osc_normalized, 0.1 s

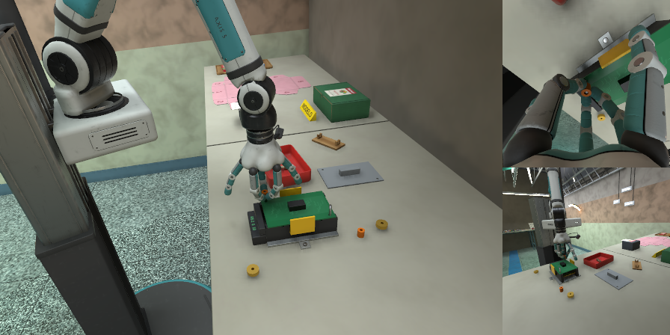R 359 -252 81, 0 0 -100, -35 -94 0, 10, tips 0 -13 145, 92 -30 144, 8 10 146, -8 11 146, -89 -29 145. Base. Camera 63 -825 555, 36 77 -52, 88 -47 -9

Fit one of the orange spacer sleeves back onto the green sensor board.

[0.000, -0.001, -0.010, 0.000, 0.000, 0.000, 1.00, 0.000, 0.000, 0.000, 0.000, 0.000, 0.000, 0.000, 0.000, 0.000, 0.000, 0.000, 0.000, 0.000, 0.000, 0.000, 0.000, 0.000, 0.000]
